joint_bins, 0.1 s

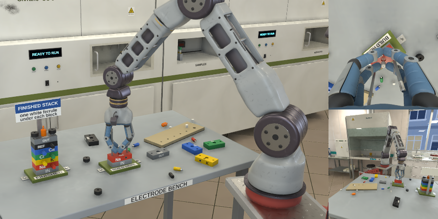R joints 42 33 107 0 40 -23, 682 -360 82, -1 0 -100, 95 -33 0, 0, tips 18 -6 146, 18 6 146, -18 12 146, -18 -12 146. Torso joints 398. Base. Camera 900 1036 699, -24 -91 -32, -97 25 3

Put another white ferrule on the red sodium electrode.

128 129 128 128 127 128 0 128 128 128 128 128 128 128 128 128 128 128 128 128 128 128 128
